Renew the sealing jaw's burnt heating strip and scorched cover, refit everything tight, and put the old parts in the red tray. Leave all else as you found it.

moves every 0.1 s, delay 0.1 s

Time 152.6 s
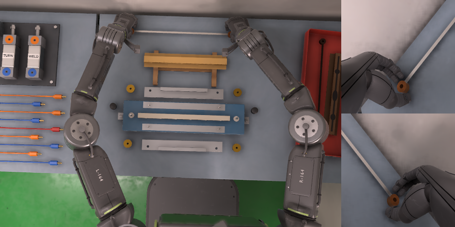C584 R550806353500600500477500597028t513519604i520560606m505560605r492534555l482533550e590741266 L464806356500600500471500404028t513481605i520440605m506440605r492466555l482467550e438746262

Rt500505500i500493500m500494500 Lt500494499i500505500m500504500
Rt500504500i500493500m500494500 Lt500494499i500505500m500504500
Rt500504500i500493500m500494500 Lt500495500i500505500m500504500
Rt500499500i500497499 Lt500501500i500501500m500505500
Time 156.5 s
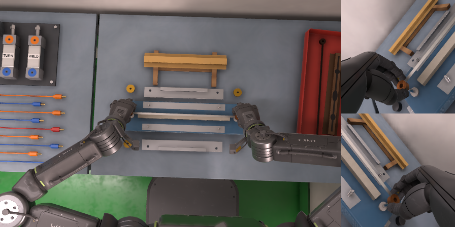C584 R552788279500600501477499597012t512527604i520551606m505551605r491535547l482535543e627716242 L466787281500600501471501404012t513473605i521449606m506448605r491464547l482465543e398738214

L500500498
hold
hold
hold
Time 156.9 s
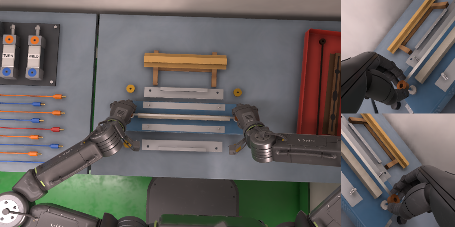C584 R552788278500600501477499597012t512527604i520551606m505551605r491535547l482535543e627716242 L466788281499600500471500404012t513473605i521449606m506448605r491464547l482465543e398738214

hold
hold
R501500499
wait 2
R501503500 L501502499
R502505500 L502505499
R502506500 L502506499500500499500
R501506500 L501506499
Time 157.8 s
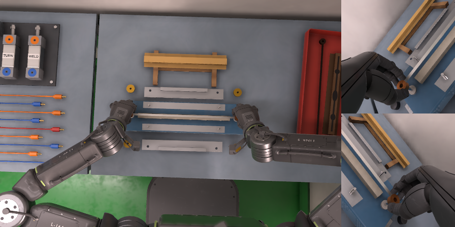C584 R552789279500600500477500597012t512527604i520551606m505551605r491535547l482535543e627717242 L466789281499600500471500404012t513473605i521449606m506448605r491464547l482465543e398738214

hold
hold
hold
hold
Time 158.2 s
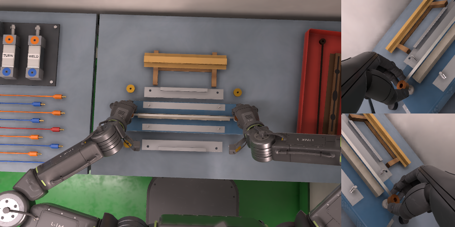C584 R552791279500600500477499597012t512526604i520551606m505551605r491535547l482535543e627718243 L466790281500600500471500404012t513473605i521449606m506448605r491464547l482465543e398739214

R501505499 L501505499
R501511499 L501510499
R501513499 L501513499t503487496i497509497
R501511499t501509497i498494498m500496498r500501500 L500511499t502490497i498507498m500504498
Rt500503499i499498499m500499499r500501500 Lt501497499i500502499m500501499
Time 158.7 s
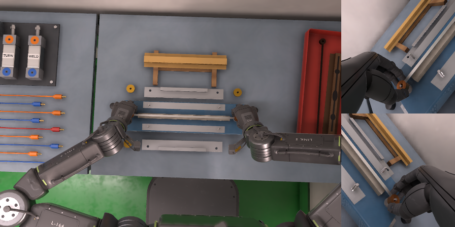C584 R552793279500600500477500597012t512526604i520551606m505551605r491535547l482535543e627720244 L466793281500600500471500404012t513473605i521449606m506448605r491464547l482465543e398739214

R500503499t500499500i500501500m500501500r500499500 L500502499t500501500i501500500m500499500
Ri500501500m500502500r500499500 Lt500501500i500499500m500498500
Rt501498500i500502500m500502500 Lt500502500i500498500m500498500
R501500499t501498500i500502500m500503500 Lt500502500i500498500m500497500
Rt500494500i500507500m500506500r500500501l500500501 Lt500505499i500494499m500495500r500501501l500501501
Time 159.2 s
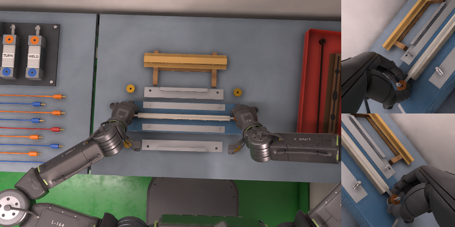C584 R552795279500600500477499597016t512524604i520553606m505553605r492535547l482535543e627721245 L466795281500600500471500404016t513475605i521447606m506446605r491464547l482465543e398740215

Rt500493500i500509499m500508500r500498502l500499503 Lt500507499i499492499m500493500r500501504l501502502
Rt500495500i500507499r500499505l500498505 Lt500506500i499494500r500501503l500501504
Ri500503500m501503500l500500503 Lr500502503l500501503
Rr500500503l500500502 Lr500501504
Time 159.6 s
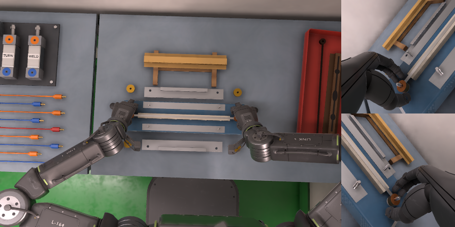C584 R552795279500600500477499597030t512518604i520561605m505560605r492534550l482533545e627721245 L466795281500600500471500404029t513481604i520439605m506440605r491465550l482467545e398740215

Rr500500502l500500501 Ll500500503
Rr500500502l500500501 Lr500499503
Rl500500501 Lr500500502
Rr500500502l501500501 Ll501500501
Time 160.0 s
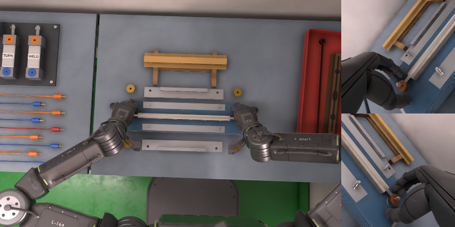C584 R552795279500600500477499597032t512517604i520561606m505561605r492534554l481533548e627721245 L466795281500600500471500404032t513483605i520439606m506439605r492466554l482467549e398740215

Ll501500501
Rl500500501
R500495499l500500501 L501495499
R500487499e498490496 L501486499
R505479501500498499500t500498500i500502500m500503500 L496479501500502500500t500502500i500498500m500498500
R512475504500495499500 L489475506500505500500
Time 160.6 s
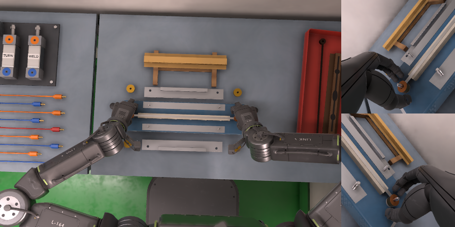C584 R552794279500600501477499597032t512517604i520561606m506561605r492534555l482533549e627720244 L466793281500600500471500404032t513483605i520439606m506439605r492466555l482467550e398739214

R523481508500490500500m500502500 L479482511500510500500
R533495513500486500500e536520468 L470496517501515500500
R538513516500484500500e538539470 L465514519501517500500
R539530516500484500500e533543474 L465529520501516500500
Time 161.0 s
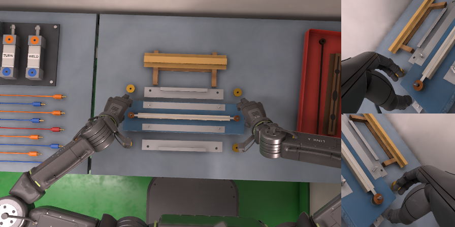C584 R558788281500600500468500595036t512515604i520563606m506564605r492534555l482533549e634719236 L460788284500600500463500407035t513485605i520437606m506437605r492466555l482467550e397740210

R532534512500487500500e521536482 L472534516501513500500
R521528507500492500500e513527489 L481528510
R510518502 L490518504501504501500
hold
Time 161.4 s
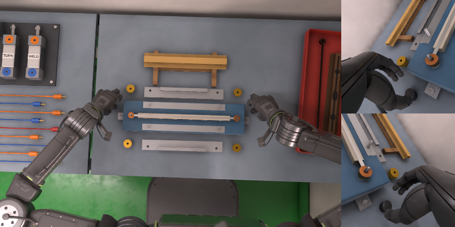C584 R568797286500600500454500589036t512515604i520563606m506564605r492534555l482533549e642731230 L451797290501600500448500414036t513485605i520437606m506437605r492466555l482467550e397743209

R501503499
hold
hold
R500508500500499500500 L500508498
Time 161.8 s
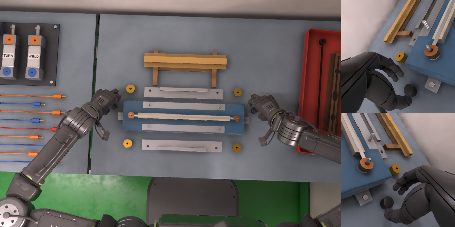C584 R569799286500600500453500588036t512515604i520563606m506564605r492534555l482533549e643733229 L449799290500600500447500415036t513485605i520437606m506437605r492466555l482467550e397743209

R500516500 L500516498499500500500
R500519500 L500519498
R500516500 L500516498
R501510500
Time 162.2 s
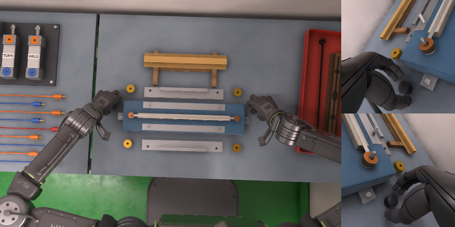C584 R569804286500600500452500588036t512515604i520563606m506564605r492534555l482533549e642735230 L449804290500600500447500415036t513485605i520437606m506437605r492466555l482467550e397743210

L500504498
hold
Rt500503500i500496500m500497500l500499501 Lt500496500i500504500m500502500
Rt500505500i500494500m500495500 Lt500494500i500506500m500505500
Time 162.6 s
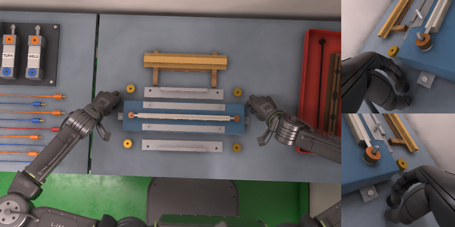C584 R569806287500600500452500588036t512515604i520563606m506564605r492534555l482533549e642736231 L449806290500600500447500415036t513485605i520437606m506437605r492466555l482467550e397743210

R500500499t500505500i500494500m500495500 Li500506500
Rt500505500i500493500m500495500 Lt500495500i500507500m500505500
Rt500504500i499493500m500495500 Lt500496500i500507500m500505500
Rt500504500i499493499m500495500 Lt500496500i499507499m500505500
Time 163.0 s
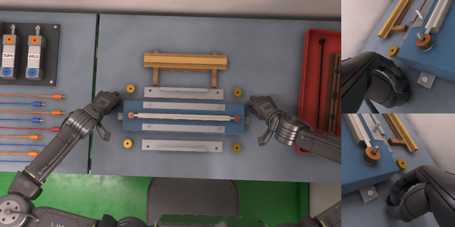C584 R569806287500600500452500588023t512521604i520557606m506557605r492534555l482532550e642736231 L449806290500600500447500415023t513478605i520444606m506443605r492466555l482467550e397743210

Rt500504500i500492499m500495500 Lt500496500i499507499m500505500
Rt500504500i500493500m500495500 Lt500498500m500505500
Rt500499500i500499500m500495500 Li500501500m499500500
Rt501504499i499498499m500499499 Lt500494498i500502499m499501499
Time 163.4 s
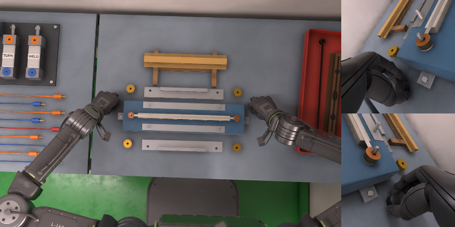C584 R569805287500600500452500588016t512523605i520551606m506552606r492534555l482532550e642736231 L449806290500600500447500415016t513477605i520449606m506447606r492466555l482467550e397743210

Rt501510497i499497498m500498498r500500499l501501498 Lt501489496i499504498m499503498r500500498l500500498
Rt502515496i499494498m499497498r500500497 Lt501487496i499506498m500505498
Rm499495498 Li499507498r500500497
Rt501512497l500500498 Ll501500498
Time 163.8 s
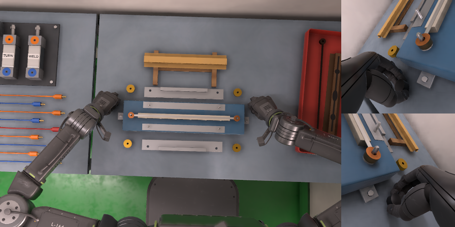C584 R569806286500600500452500588015t513525604i520551605m505552605r492534553l482533549e642736231 L449806290500600499447500415014t513475604i520448605m505447605r492466554l482467548e397743210

Rr500500498 Lr500500498
Ri499493498r500500498l500500498 Lm500505498r500500498l501500498
Rr500500498l501500498
Lr500500498l500500498
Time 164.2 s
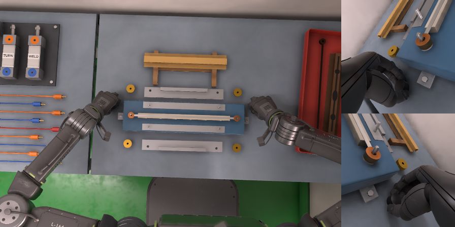C584 R569806287500600500452500588014t512525604i520551606m505552605r492533551l482533546e642736231 L449806290500600500447500415014t513475604i520449605m505447605r492467551l483467546e397743210

Rr500500498l500500498
R500498499 L500497499r500500498l500500498
R500494499 L500494499
R497483498r500501499l500501499 L503483498
R492469495 L509468495
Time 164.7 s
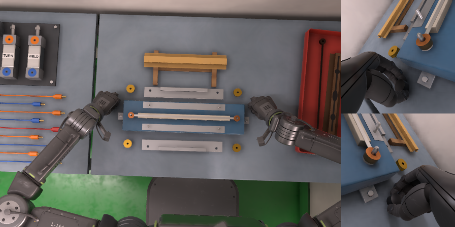C584 R569805286500600500452500588014t512525604i521551606m505552605r492533549l482533544e642736231 L449805290500600499447500415014t513475604i520449605m505447605r492467549l482467544e397743210

R484458491 L517458491r500499499l500499500
R474455488e492475507 L526455486
R467462485r499501499l500501499 L532462482
R462475483 L536475480
